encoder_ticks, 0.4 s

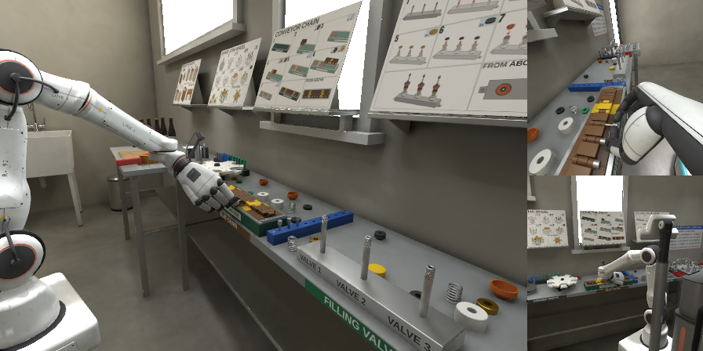R joints -10 4 119 -85 76 150, 612 -119 43, 64 -26 -72, -38 -93 0, 2, tips 24 49 153, 26 81 156, 9 64 89, -15 60 80, -31 59 73. Torso joints 267. Base. Camera 22 -755 364, 73 64 -25, 66 -75 1
1929,2092,3401,1085,2913,3757,2,24,49,153,26,81,156,9,64,89,-15,60,80,-31,59,73,267,0,0,2048

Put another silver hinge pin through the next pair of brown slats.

1918,2069,3429,1084,2921,3763,7,24,45,155,25,88,156,9,61,102,-14,56,89,-30,56,81,267,0,0,2048
